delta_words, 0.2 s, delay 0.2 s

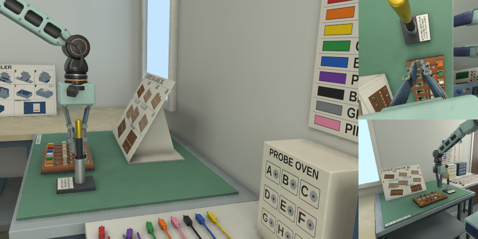R -289 282 970, -1 100 -2, -91 -2 -41, 11. Base. Camera 374, 1 20 98, 100 -3 0

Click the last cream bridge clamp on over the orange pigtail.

R left 41 down 17 away 15 tipaway 1 cw 5 close 11
